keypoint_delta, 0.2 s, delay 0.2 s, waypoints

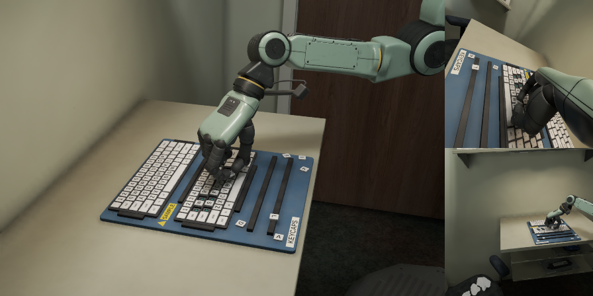R 15 506 822, 0 100 0, -73 0 -69, 3, tips 22 39 129, 24 68 131, 8 54 76, -13 51 67. Base. Camera 537, 0 47 88, 100 0 0

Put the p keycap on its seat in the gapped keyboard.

R483504554492500501512500498t501507497i501493497m500500500r500499500 B501500500
